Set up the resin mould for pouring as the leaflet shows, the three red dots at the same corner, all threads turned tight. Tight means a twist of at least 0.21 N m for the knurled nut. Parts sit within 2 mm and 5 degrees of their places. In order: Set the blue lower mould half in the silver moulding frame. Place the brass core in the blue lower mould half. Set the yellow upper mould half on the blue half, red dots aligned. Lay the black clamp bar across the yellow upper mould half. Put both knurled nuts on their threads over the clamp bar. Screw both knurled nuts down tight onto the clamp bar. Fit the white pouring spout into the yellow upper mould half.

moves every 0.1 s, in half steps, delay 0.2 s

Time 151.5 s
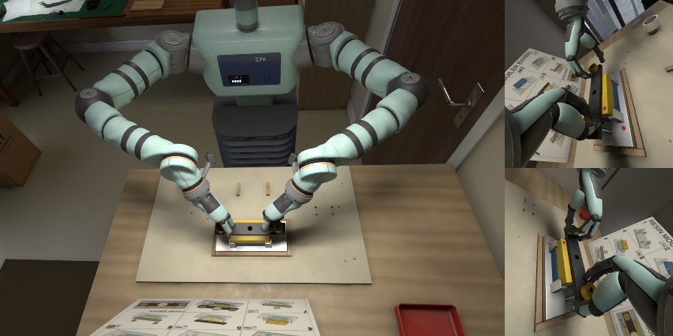C554 R469677333501600500567499425038t512513604i520563605m506564605e392626391 L503677333500600500584500555004t516467602i518459602m505442605e582624388

Lt497491497i500499501m500512496
Ri500501500 Lt497494498i500498501m500511497
Lt496495499i500497501m499509497
Lt496497499
Lt496497499i500496501m499508497
Lt496498499
R504500499 Lt496497499i500497501m499509497
R506500498500500503500 Lt496494498i500499501m499510497
Lt497490496i500501500m499512496
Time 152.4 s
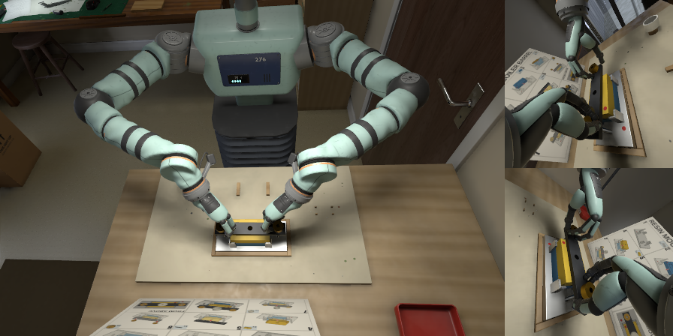C554 R469677333501600500567500425036t512515604i520563605m506564605e392626391 L503677333500600500583500555007t516469603i519457603m506442606e582624388

hold
Lt496491497
Ri500502500 L503498500t496492497i500499500
hold
hold
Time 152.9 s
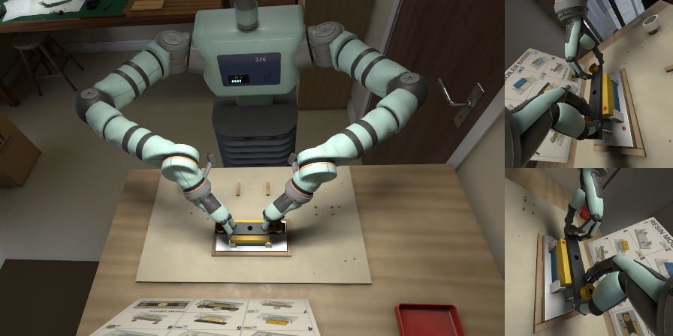C554 R470677333500600500567500425036t512515604i520563605m506564605e393626390 L503677333500600500583500555005t516468603i519458603m506442606e582624388

hold
Lt497494498m499508497
Lt499498499m500503499
Lt500501500m500499500
Lt500501500i500499500m500499500
Lt499502500i500497500m500498500
Lt499502500i500496500m500498500
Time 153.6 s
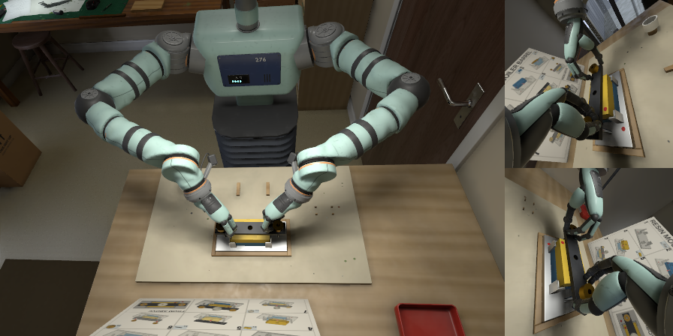C554 R470677332500600500567500425037t512515604i520564605m506564605e393626390 L503677333500600500583500555008t517470603i519457602m506441606e582624388

Lt499508500i501490501m500495499
Lt497515500i502481502m500491499
Ri500499500 Lt496516500i501479502m500495499
Lt495513501m499500500
Lt498503501i499496501m500503500
